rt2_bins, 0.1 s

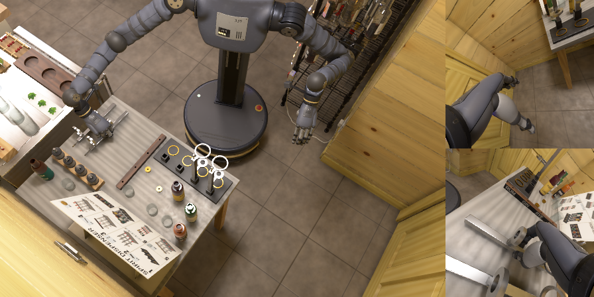R 534 -450 23, 0 0 -100, 39 92 0, 9, tips 16 34 124, 24 58 125, 7 58 125, -10 42 56, -20 38 54. L 394 347 145, 0 0 -100, -100 0 0, 96, tips 15 12 123, 21 -106 124, 4 -106 125, -13 -107 122, -28 -104 102. Base. Camera 1155 137 1463, -42 -5 -91, -21 98 4

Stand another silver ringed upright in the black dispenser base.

0 130 134 139 125 124 126 255 128 128 128 128 128 128 128 128 128 128 128 128 128 128 128 128 128 128 128 128 128 0 128 128 128 128 128 128 128 128 128 128 128 128 128 128 128 128 128 128
